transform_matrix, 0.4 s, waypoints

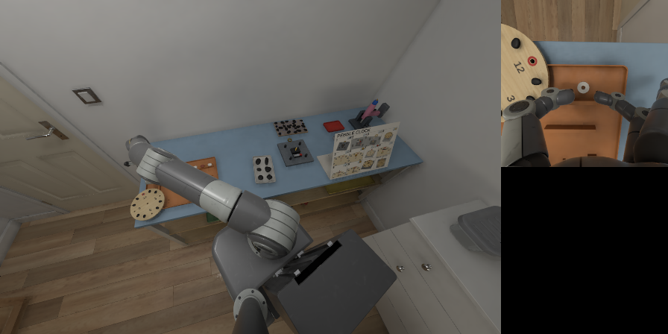R 764 329 48, 9 21 -97, 92 -38 0, 31, tips 0 -28 158, 30 125 156, 0 26 160, -30 123 158. Base. Head -34 57. Camera -1 118 936, 46 -31 -83, -56 -83 0
matrix: 0.374 0.923 0.088 0.764 0.898 -0.384 0.215 0.329 0.232 -0.001 -0.973 0.048; gripper: 0.031; thumb: 0.000 -0.028 0.158; index: 0.030 0.125 0.156; middle: 0.000 0.026 0.160; ring: -0.030 0.123 0.158
base: 0.000 0.000 0.000
head: -0.592 0.988

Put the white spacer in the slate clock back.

matrix: 0.374 0.923 0.088 0.763 0.898 -0.385 0.215 0.330 0.232 -0.001 -0.973 0.010; index: 0.030 0.124 0.156; ring: -0.030 0.125 0.157
head: -0.590 0.987
